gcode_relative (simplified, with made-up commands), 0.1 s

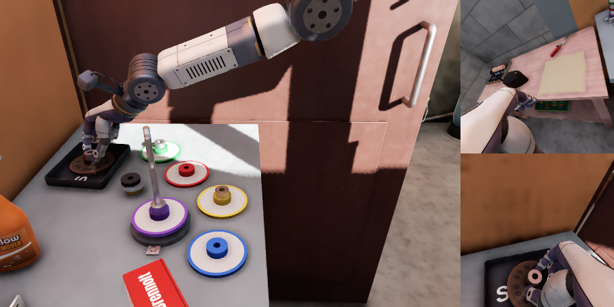R 582 -630 27, 41 8 -91, 20 -98 0, 13, tips 18 29 123, 15 69 125, 7 45 63, -10 43 56, -22 42 51. L 466 208 216, 0 0 -100, -100 0 0, 96, tips 15 12 123, 21 -106 124, 4 -106 125, -13 -107 122, -28 -104 102. Base. Camera 663 61 410, -45 -73 -52, -85 53 -1

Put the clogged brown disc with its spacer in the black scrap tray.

T1 G91 G1 X-0.1 Y0.2 Z0.8 A0.1 B0.0 C-0.4 S13.3
T1 M100 (thumb) 0.1 -2.4 0.1
T1 M100 (index) -1.3 1.8 0.0
